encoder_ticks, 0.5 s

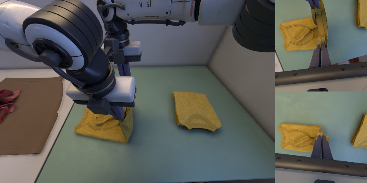R joints 117 -11 -114 56 -53 88 62, 481 65 964, -3 -8 -100, -5 -100 8, 4. L joints 115 32 -91 130 -78 83 95, 335 73 965, 21 -7 -98, -6 -100 6, 4. Torso joints 289. Base. Head 3 45. Camera 151 4 1261, 71 4 -71, 5 -100 0
3383,1923,754,2691,1449,3050,2757,4,3361,2417,1009,3525,1162,2997,3123,4,289,0,0,2048,2082,2561

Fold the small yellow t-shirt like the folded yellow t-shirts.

3388,1946,749,2716,1448,3046,2771,0,3356,2397,1011,3509,1159,2994,3110,6,289,0,0,2077,2082,2562
